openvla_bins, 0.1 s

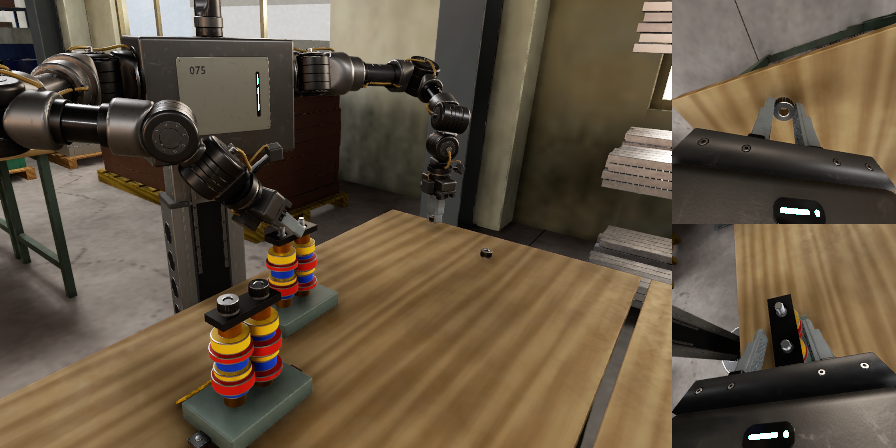R -92 3 861, 45 42 79, 78 25 -58, 50. L 290 -23 1368, -2 93 37, 36 36 -86, 26. Base. Camera 518, 2 -93 -37

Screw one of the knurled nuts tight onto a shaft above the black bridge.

118 129 115 129 128 128 209 119 123 114 128 126 127 1 128 128 128
